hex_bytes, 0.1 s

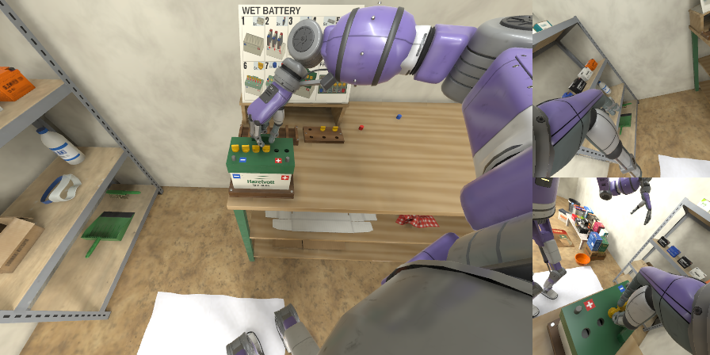R 1 334 371, 0 100 0, -87 0 -50, 5, tips 15 33 124, 15 61 126, 6 45 73, -10 40 66. L -480 275 -13, 0 100 0, 46 0 -89, 96, tips 15 12 123, 21 -106 124, 4 -106 125, -13 -107 122. Base. Head -27 53. Camera 1370, 0 80 60, 100 0 0

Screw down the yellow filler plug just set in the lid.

8037FD8177FE7FE526F29800800800800800800800800800800800800800800800800800800000800800800800800800800800800800800800800800800800800
